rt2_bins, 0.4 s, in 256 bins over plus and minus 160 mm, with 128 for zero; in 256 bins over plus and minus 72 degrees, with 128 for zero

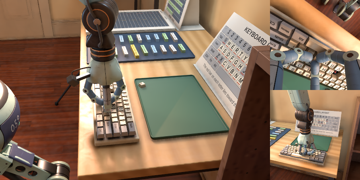R 308 -36 34, 0 0 -100, -10 99 0, 8, tips 0 -14 131, 10 6 131, -9 5 130. Base. Camera 325 -637 480, 8 83 -55, 100 -9 1

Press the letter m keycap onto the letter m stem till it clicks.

0 128 128 131 128 128 128 208 128 123 128 133 132 129 122 131 129 128 128 128
